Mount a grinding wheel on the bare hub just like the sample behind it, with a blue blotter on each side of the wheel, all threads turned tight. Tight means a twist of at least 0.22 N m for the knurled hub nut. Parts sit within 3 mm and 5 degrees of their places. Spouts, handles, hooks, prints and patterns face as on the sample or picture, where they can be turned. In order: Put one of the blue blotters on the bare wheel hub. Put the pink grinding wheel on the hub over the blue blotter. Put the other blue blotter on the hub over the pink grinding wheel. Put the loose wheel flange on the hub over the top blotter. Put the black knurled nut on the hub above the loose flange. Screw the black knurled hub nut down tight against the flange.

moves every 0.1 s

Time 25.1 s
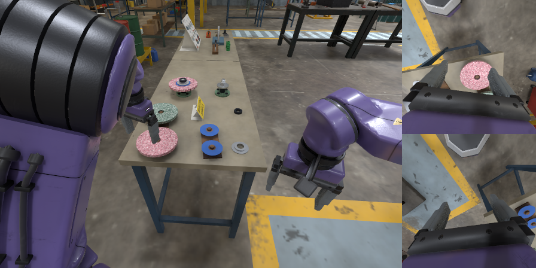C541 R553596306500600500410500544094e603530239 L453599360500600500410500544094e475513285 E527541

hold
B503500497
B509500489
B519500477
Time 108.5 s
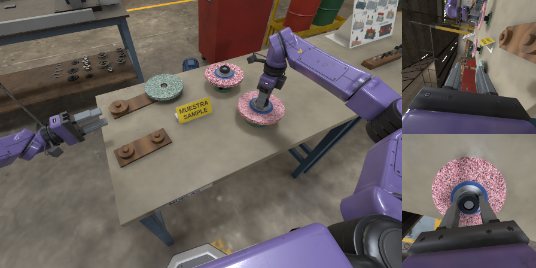C552 R559620381500600500565500576045e604571311 L421608352585500552500600501036e380559256 E483552

R499500501500575500500
R499500501500575500500e500508501
R499500501500574500500
R499500501500574500500
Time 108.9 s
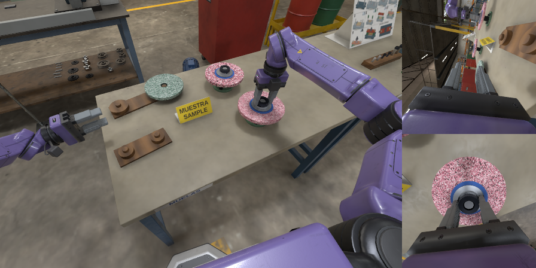C552 R559619381500600500600500502045e604572311 L421608352585500552500600500036e380559256 E483552

R499500501500574500500
R500500501500575500500
R500500501500575500500e498509501
R500499501500574500500
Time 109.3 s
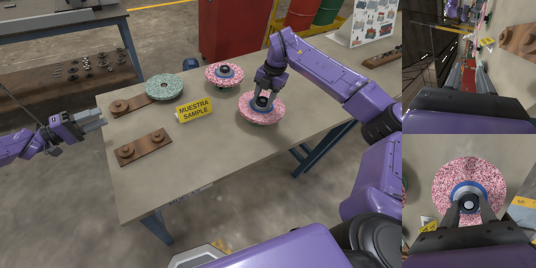C552 R559619381500600500569500427045e604574311 L421608352585500552500600500036e381559256 E483552

R500499501500574500500
R500499501500574500500
R500499501500575500500
R500499501500575500500e497511501
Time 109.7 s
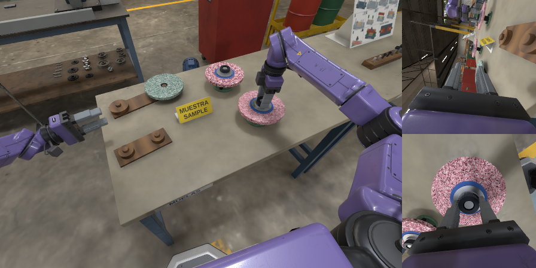C552 R559619381500600500492500400045e604577311 L421608352585500552500600500036e381559256 E483552

R500499501500575500500
R500499500500575500500
R500500500500571500500
R500500500500552500500
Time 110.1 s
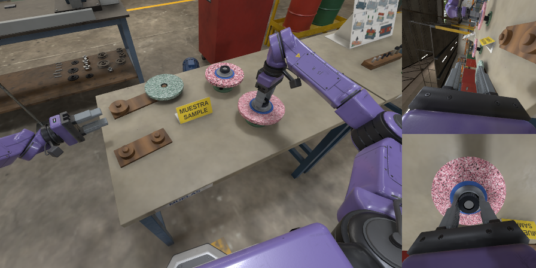C552 R559620382500600500422500438046e603581311 L421608352585500552500600500036e381559256 E483552

hold
R500500499499512500500
hold
hold
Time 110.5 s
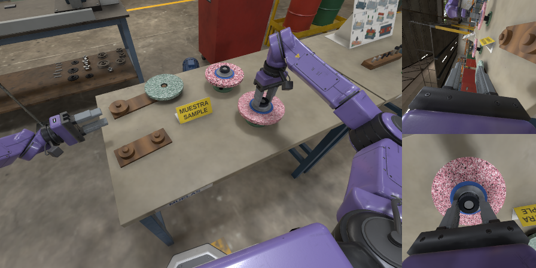C552 R559620382500600500409500459046e602582312 L421608352585500552500600500036e381559256 E483552

R500500500500501500500
R500500500500499500511
R500500500500495500500
R500500500500481500500
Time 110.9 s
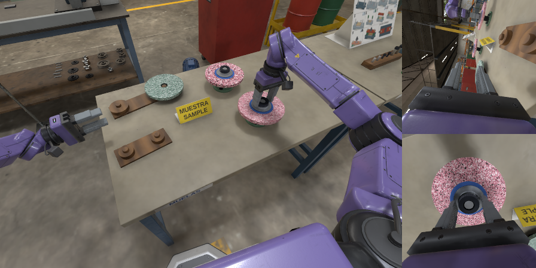C552 R559620382500600500409500458056e602582312 L421608352585500552500600500036e381559256 E483552

R500500500500461500500
R500500500500444500500
R500499500500435500500
R500499500500431500500
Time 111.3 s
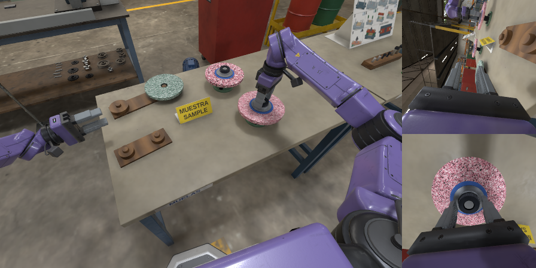C552 R559620382500600500442500419056e603579312 L421608352585500552500600500036e381559256 E483552

R500499500500430500500e501494500
R500500500500430500500
R500500500500430501500
R500500500500442501500
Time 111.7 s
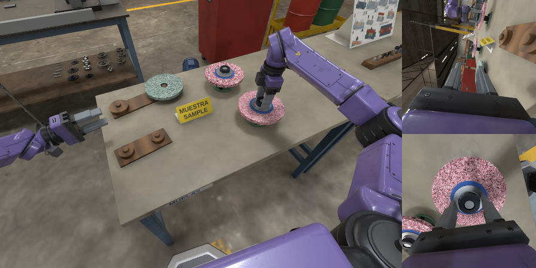C552 R559619382500600500517500401056e603577311 L421608352585500552500600500036e381559256 E483552

R500500500500463500500
R500500500500483500500
hold
hold
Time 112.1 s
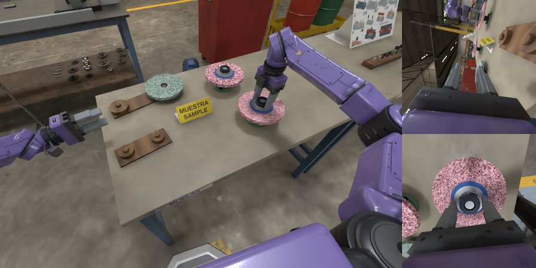C552 R559619382500600500548500412056e603576311 L421608352585500552500600500036e381559256 E483552

hold
R500499500500504500460
R500499500500511500460
R500499500501529500460
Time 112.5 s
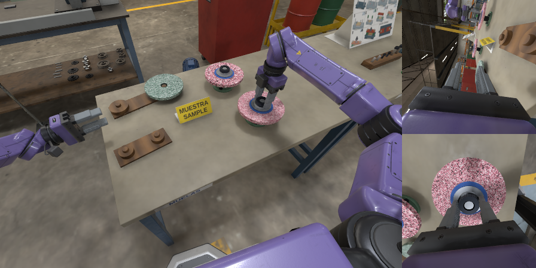C552 R559619382500600500542500409046e603576312 L421608352585500552500600501036e380559256 E483552

R499500501500548500490
R499500501500563500490
R499500501500569500490e497509502
R500500501500571500500
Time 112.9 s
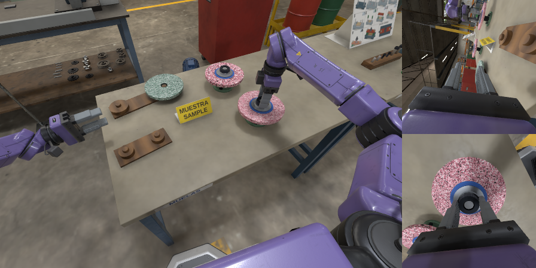C552 R559619382500600500478500402046e603577312 L421608352585500552500600501036e381559256 E483552

R500500501500572500500
R500500501500572500500
R500500501500568500500
R500500501500550500500
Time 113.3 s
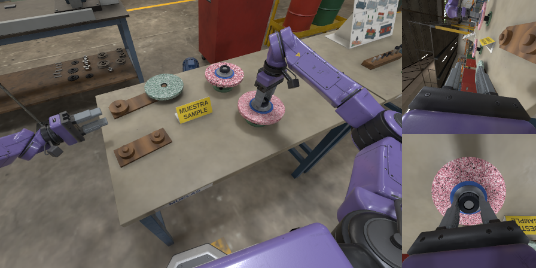C552 R559619382500600500416500445046e603580312 L421608352585500552500600501036e380559256 E483552

hold
hold
R500500499500504500500
hold
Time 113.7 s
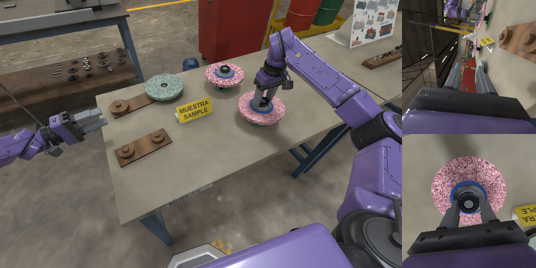C552 R559619382500600500409500459046e603581312 L421608352585500552500600500036e381559256 E483552

hold
hold
R500500499499501500527
hold
R500500500
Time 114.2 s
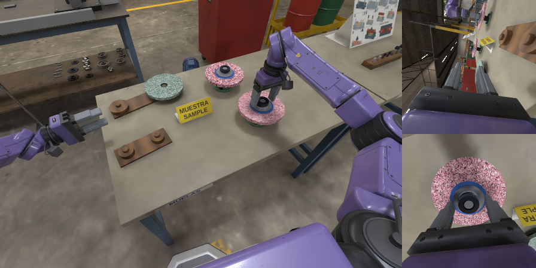C552 R559619382500600500408500460072e603581312 L421608352585500552500600500036e381559256 E483552

hold
R500495500e498503501
R500485500e498497502
R500473498501500500522
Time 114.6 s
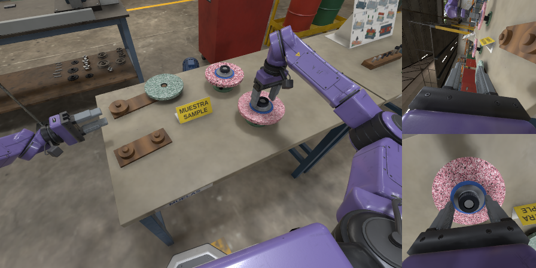C552 R559618382500600500408500460072e602581312 L421608352585500552500600500036e381559256 E483552

R500463495
R500457487
R500454476
R500458471
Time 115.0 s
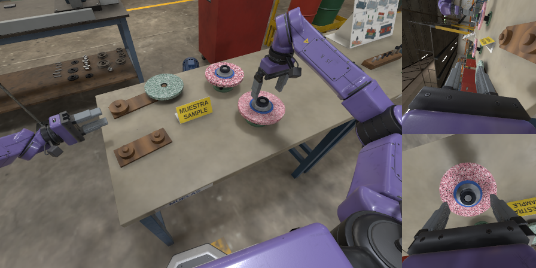C552 R559605378500600501408500460094e604575311 L421608352585500552500600500036e381559256 E483552

R500466472
R500477479499500500500
R500488488
R500495495
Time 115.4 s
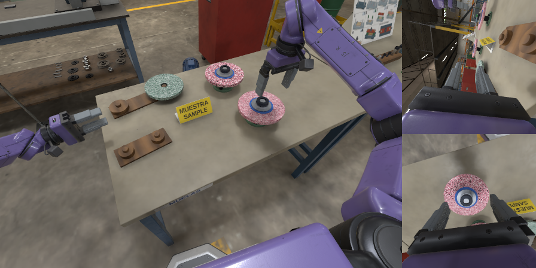C552 R559596371500600501408500460094e607572309 L421608352585500552500600501036e381559256 E483552

hold
hold
hold
hold
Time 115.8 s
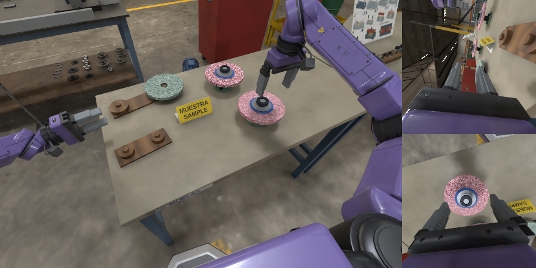C552 R559596370500600500408500460094e607571309 L421608352585500552500600500036e381559256 E483552

hold
hold
hold
hold
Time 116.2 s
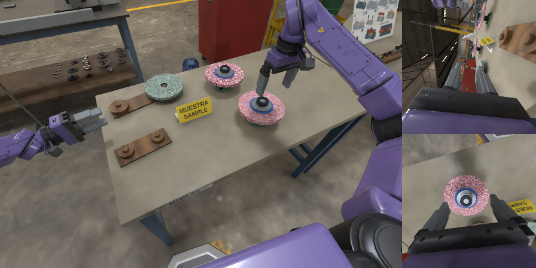C552 R559596370500600500408500460094e607571309 L421608352585500552500600500036e381559256 E483552

done
